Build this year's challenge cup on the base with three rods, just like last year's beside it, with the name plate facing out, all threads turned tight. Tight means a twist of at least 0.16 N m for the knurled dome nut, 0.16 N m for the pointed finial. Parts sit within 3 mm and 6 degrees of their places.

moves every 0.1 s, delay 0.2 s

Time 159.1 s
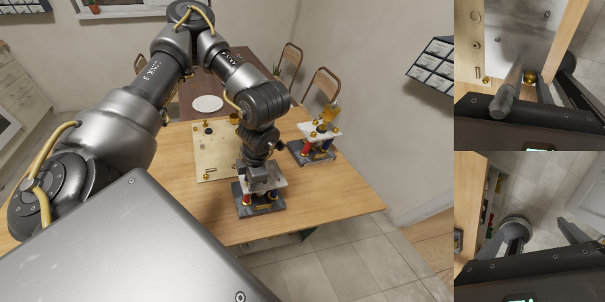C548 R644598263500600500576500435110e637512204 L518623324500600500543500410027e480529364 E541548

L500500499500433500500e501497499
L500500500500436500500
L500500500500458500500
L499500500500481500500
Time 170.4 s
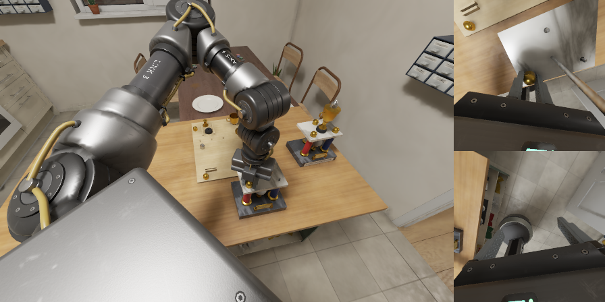C548 R644597263500600500576500435110e637511204 L518623324500600500577500436023e480529364 E541548

L500500500500568500500
L500500500500568500500e500501500
L500500500500559500510
L500500500500517500504
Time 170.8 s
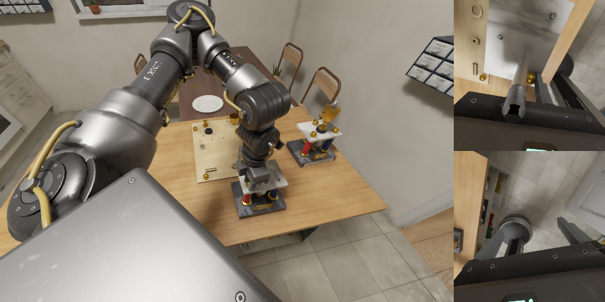C548 R644598263500600500576500435110e637512204 L518624324500600500508500400023e480530364 E541548

L500500500500470500500
L500500500500441500500e500497499
L500500500500433500500
L500499499500432500500
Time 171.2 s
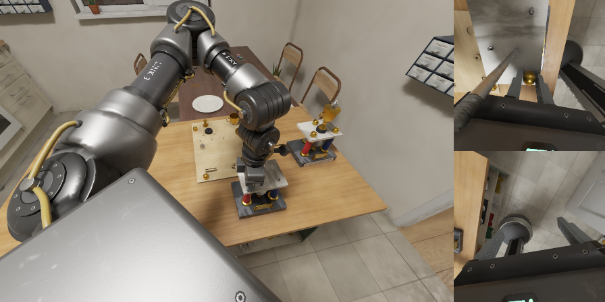C548 R644597263500600500576500435110e637512204 L518624324500600500522500402027e480530364 E541548

L499500499500432500500e501498499
L499500500500433500500
L500500500500441500490
L500500500500482500500
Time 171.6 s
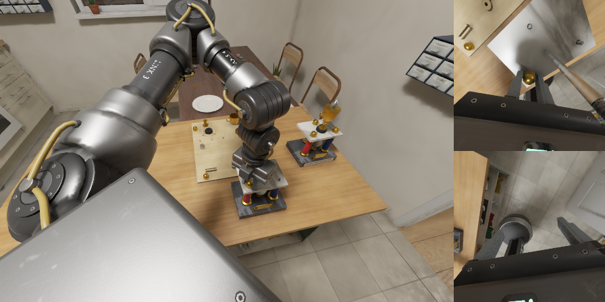C548 R644597263500600500576500435110e637511204 L518623324500600500594500466027e480529364 E541548

L500500500500529501500e501499500
L500500500500559500500
L500500500500566500500
L500500500500568500500e501502500
